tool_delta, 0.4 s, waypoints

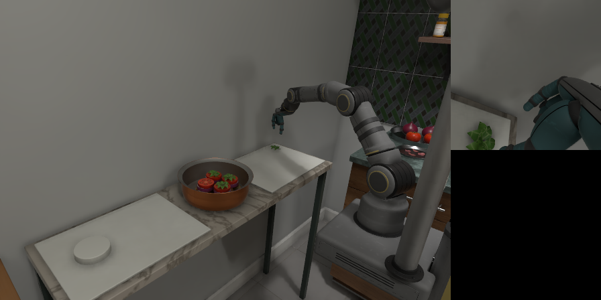R 251 482 1369, 0 100 3, -34 -2 94, 35, tips 12 6 104, 13 72 105, 5 37 62. Base. Camera 586, 1 40 92, 100 -2 0

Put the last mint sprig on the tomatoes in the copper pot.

R500500516493492444499t500500500i500500500m500500500 B500500500
